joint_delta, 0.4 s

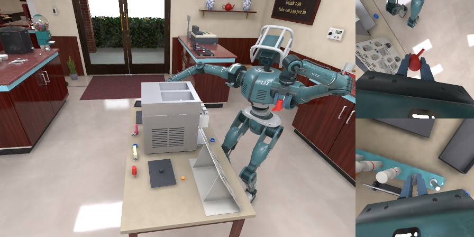R joints 84 84 -122 53 126 -49 -44, 350 -712 79, 25 -1 -97, 1 -100 1, 13. L joints 145 48 -118 86 134 -115 -124, 384 291 512, -20 -7 -98, -31 95 0, 27. Torso joints 362. Base. Camera 1332 665 944, -55 -66 -52, -78 62 3

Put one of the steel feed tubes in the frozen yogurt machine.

R635585626622245329690487 L500500500500500500500473 B500500500
